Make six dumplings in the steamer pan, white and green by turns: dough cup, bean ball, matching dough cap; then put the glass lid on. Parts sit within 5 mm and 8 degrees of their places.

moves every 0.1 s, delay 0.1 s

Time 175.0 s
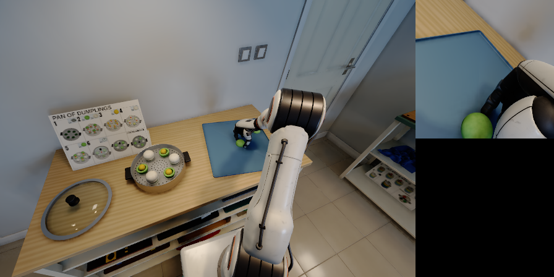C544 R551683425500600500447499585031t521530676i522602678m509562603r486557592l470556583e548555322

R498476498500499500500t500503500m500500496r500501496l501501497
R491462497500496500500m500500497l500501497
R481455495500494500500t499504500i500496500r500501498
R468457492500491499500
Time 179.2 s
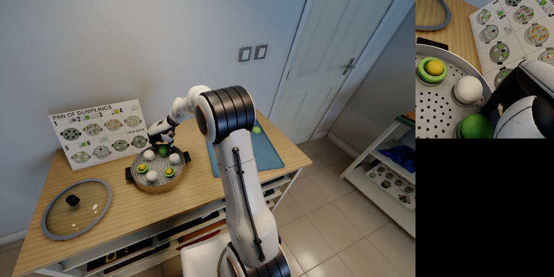C544 R440668398500600500402500521028t521532676i521599678m509563597r486558586l469557578e509551314

hold
hold
Rt500502500i500498500
Rt500499500i500500501
Ri500501500
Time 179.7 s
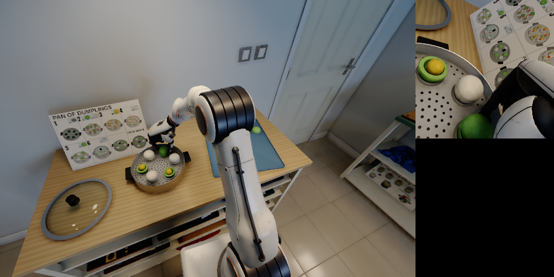C544 R440668398500600500402500521028t521532676i521600678m509563597r486558586l469557578e509551314

Rt500498500i500501500
Rt500498500i500502499
Rt500497500i500503500
Rt500492500i500509500m500500503r500500503l500500502
Rt501490500i500511500l501498504
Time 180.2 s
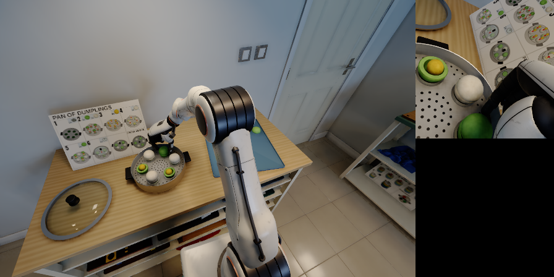C544 R440668398500600500402500521032t520529676i521603678m509563597r486558586l469557578e509551314

Rm500499506r500501504l501498504
Ri500504500m500499506r500500503l501499503
Rr500500503l500500502
Rl500500502
